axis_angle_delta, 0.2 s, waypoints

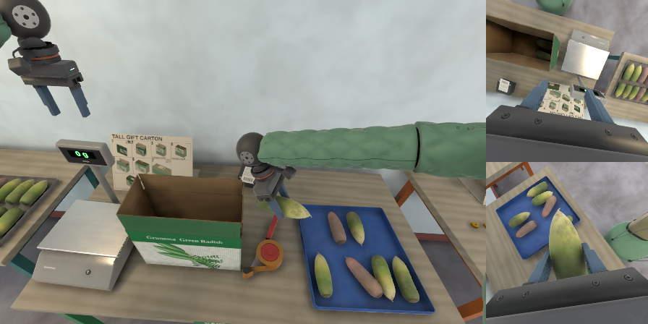R 574 -464 376, -38 -38 -84, -74 67 3, 55. L 851 56 617, -7 3 -100, 34 94 0, 70. Base. Camera 235 -224 915, 70 -23 -68, -29 -96 2

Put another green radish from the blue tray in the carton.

right position: 8.8 15.3 4.7; rotation: 0.02 0.04 1.00 16.5; gripper: 5.3
left position: -0.1 0.0 0.1; rotation: -0.80 -0.50 -0.33 0.3
base: 0.0 0.0 0.0
